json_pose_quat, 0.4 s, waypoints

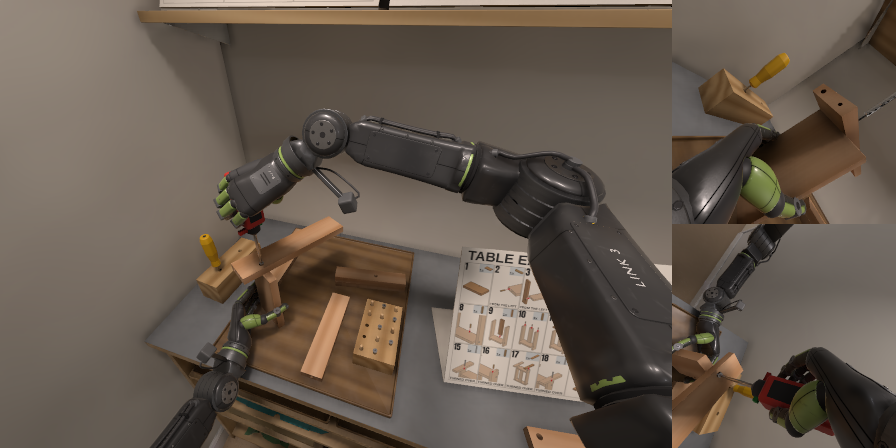R 550 48 340, 62 31 -72, -51 86 -7, 36, tips 13 19 124, 23 70 125, 3 70 124, -14 70 121, -28 69 109. L 557 41 82, 47 -88 10, -88 -47 -1, 84, tips 14 0 124, 21 -108 123, 3 -90 126, -13 -94 122, -28 -102 104. Base. Head -13 38. Camera 107 -19 636, 77 -17 -61, -22 -98 0
{"right": {"position": [0.550, 0.048, 0.340], "rotation": [0.367, -0.260, 0.891, 0.069], "gripper": 0.036, "thumb": [0.013, 0.019, 0.124], "index": [0.023, 0.070, 0.125], "middle": [0.003, 0.070, 0.124], "ring": [-0.014, 0.070, 0.121], "little": [-0.028, 0.069, 0.109]}, "left": {"position": [0.557, 0.041, 0.082], "rotation": [0.378, 0.573, -0.349, 0.638], "gripper": 0.084, "thumb": [0.014, 0.000, 0.124], "index": [0.021, -0.108, 0.123], "middle": [0.003, -0.090, 0.126], "ring": [-0.013, -0.094, 0.122], "little": [-0.028, -0.102, 0.104]}, "base": [0.000, 0.000, 0.000], "head": [-0.222, 0.659]}

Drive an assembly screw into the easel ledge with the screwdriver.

{"right": {"position": [0.550, 0.048, 0.329], "rotation": [0.360, -0.249, 0.897, 0.065], "gripper": 0.021, "thumb": [0.030, 0.080, 0.086], "index": [0.020, 0.040, 0.113], "middle": [0.004, 0.057, 0.121], "ring": [-0.013, 0.063, 0.119], "little": [-0.029, 0.067, 0.109]}, "left": {"position": [0.559, 0.041, 0.082], "rotation": [0.373, 0.581, -0.339, 0.639], "gripper": 0.068, "thumb": [0.018, -0.056, 0.115], "index": [0.020, -0.084, 0.129], "middle": [0.004, -0.078, 0.125], "ring": [-0.011, -0.085, 0.123], "little": [-0.029, -0.099, 0.105]}}
